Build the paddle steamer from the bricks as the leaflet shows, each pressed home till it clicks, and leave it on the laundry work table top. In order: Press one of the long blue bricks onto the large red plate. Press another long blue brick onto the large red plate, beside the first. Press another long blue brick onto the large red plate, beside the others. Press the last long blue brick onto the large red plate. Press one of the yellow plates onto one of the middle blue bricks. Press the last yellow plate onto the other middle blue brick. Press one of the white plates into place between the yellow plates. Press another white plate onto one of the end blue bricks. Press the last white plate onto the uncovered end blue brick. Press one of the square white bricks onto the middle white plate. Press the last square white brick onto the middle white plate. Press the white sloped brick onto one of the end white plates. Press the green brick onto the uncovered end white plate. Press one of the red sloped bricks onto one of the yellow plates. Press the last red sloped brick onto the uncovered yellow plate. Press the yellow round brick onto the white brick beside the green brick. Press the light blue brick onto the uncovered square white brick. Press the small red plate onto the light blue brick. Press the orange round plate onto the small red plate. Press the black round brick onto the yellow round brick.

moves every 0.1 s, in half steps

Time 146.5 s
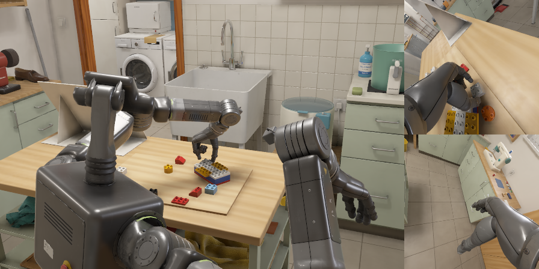C521 R557615420500600500587500549096t515488623i521606624m504606625r487607622l472604602e532622353 L497663603500600500585500447025t515481624i515425626m507457574r490460566l479461559e444604564

L498518500t500497500i500505500
Lt500495500i500507500
L496502500t500495500i500507500
Lt500495500i500508500
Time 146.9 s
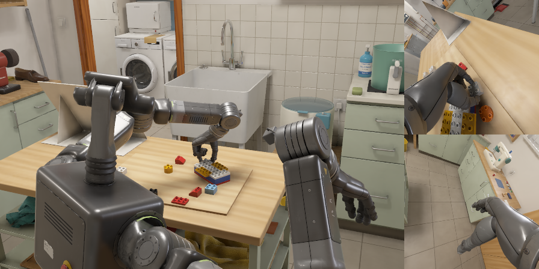C521 R557615421500600500587500549096t515488623i521606624m504606625r487607622l472604602e532622353 L497665603500600500585500447017t515477625i515431626m507457574r490460566l479461559e444606565

L498498500t500496500i500508500
Li501506498
Lt501488497i502513496m500500498r500500498l500500498
Lt502479494i503519493m500500497r500500497l501500497
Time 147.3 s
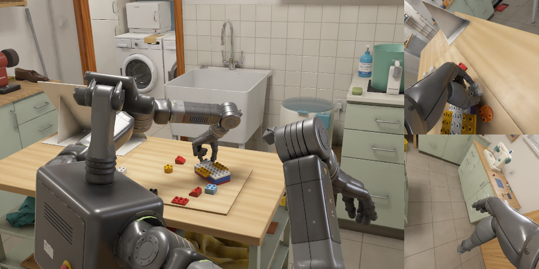C521 R557615421500600500587500549096t515488623i521606624m504606625r487607622l472604602e532622353 L497665603500600500585500447015t515476625i515435626m507457573r490460565l478461558e444606565

Lt502477493i503521493m500500497r500500497
Lt502477493i504523492m500500497r500500497l501499497
Lm500500497r500500497
Lm500500497r500500497l500500498
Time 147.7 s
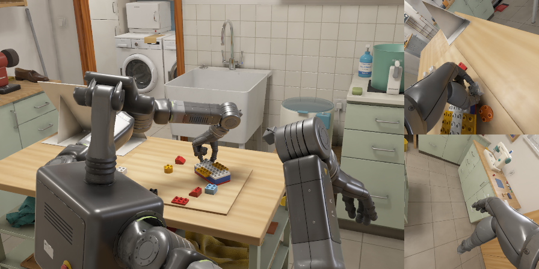C521 R557615420500600500587500549096t515488623i521606624m504606625r487607622l472604602e532622353 L497665603500600500585500447014t515475624i515435626m507456569r490460561l479460555e445606565

Lm500500497r500500497l500500498
L498494500
L498480500m500500497r500499498l500499498
L498460500
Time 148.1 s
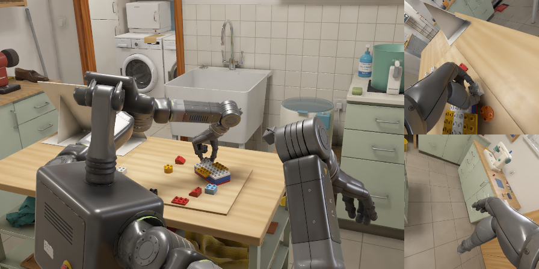C521 R557615421500600500587500549096t515488623i521606624m504606625r487607622l472604602e532622353 L497663603500600500585500447014t515475624i515435626m507456566r491459558l479459552e444605564

L496438500m500500497r499499498
L497428494500504500500
L501442466500522500500m500499498r499499499l500499499
L505468435500540500500e464454500
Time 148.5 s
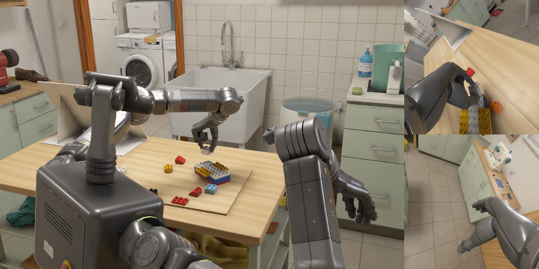C521 R557615421500600500587500549096t515488623i521606624m504606625r487607622l472604602e532622353 L497651600500600500581500442015t515475624i515435626m507456563r490459556l478459551e442599563

L504486425500546500500
L503498433500542500500r500498499
L503510449498532498500
L503520466498522498500
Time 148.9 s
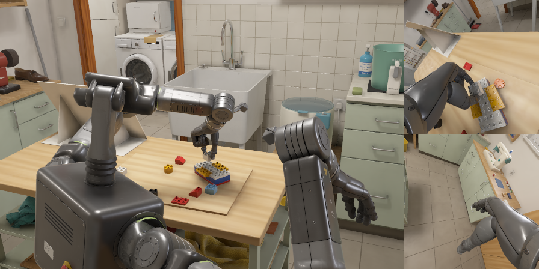C521 R557615420500600500587500549096t515488623i521606624m504606625r487607622l472604602e533622353 L499651585501600500559500419015t515475624i515435626m507455563r490457556l478458551e436593564

L500522482498512500500
L499516494
L498508500
hold
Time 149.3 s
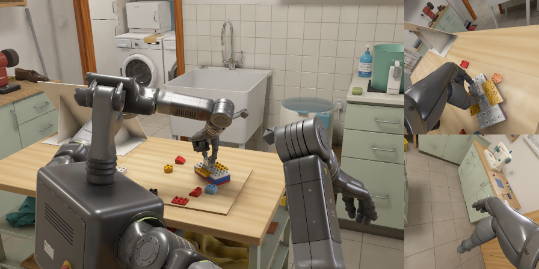C521 R557615421500600500587500549096t515488623i521606624m504606625r487607622l472604602e533622353 L499655584500600499556499417015t515475624i515435626m507455563r490457556l478458551e435594565

L496498500
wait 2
L496502500
L496506500500498500500
L496508500
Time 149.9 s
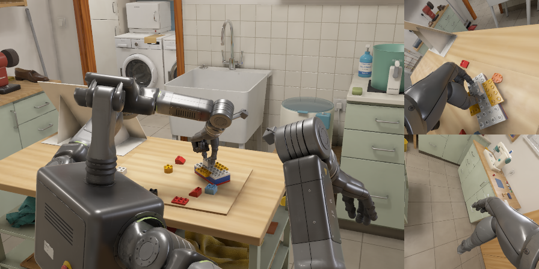C521 R557615420500600500587500549096t515488623i521606624m504606625r487607622l472604602e533622353 L499655584500600499556499417015t515475624i515435626m507455563r490457556l478458551e435595565

L498508500
hold
hold
hold
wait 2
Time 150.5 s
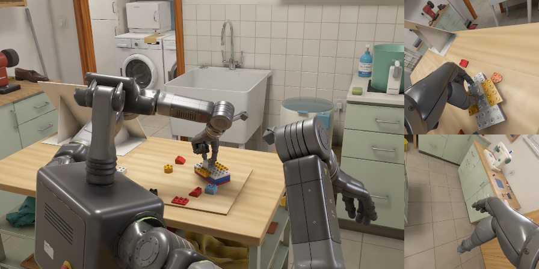C521 R557615420500600500587500549096t515488623i521606624m504606625r487607622l472604602e533622353 L499657584500600499557499418015t515475624i515435626m507455563r490457556l478458551e435595565

L496502500t503473491i504526490
L496510500t503472491i504527490
L498518500
L498520500t504472491
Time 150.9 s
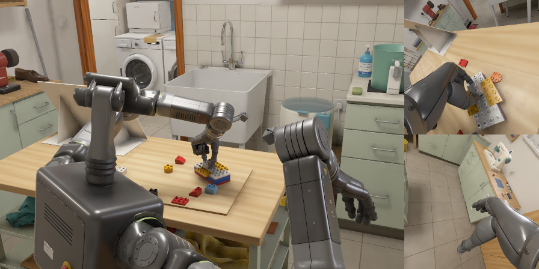C521 R556615420500600501587500549096t515488623i521606624m504606625r487607622l472604602e533622353 L499658584501600500557500418014t515475624i515435626m507455563r490457556l478458551e435596566

L498520500i505528489
hold
L496520500
L498522502
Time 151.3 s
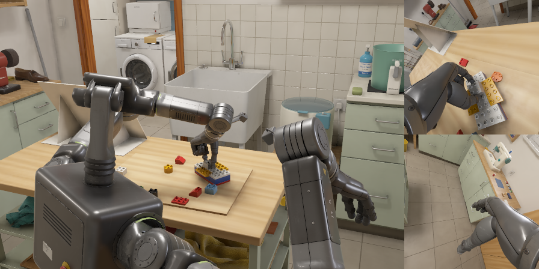C521 R556615420500600501587500549096t515488623i521606624m504606625r487607622l472604602e533622353 L498658583501600500557500418014t517475624i520435626m507455563r490457556l478458551e435596566

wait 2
L500510502t500486496i499516495
L500500502t501500500i500501500
L500498502t500501500i501499500
Lt500501500i501498500
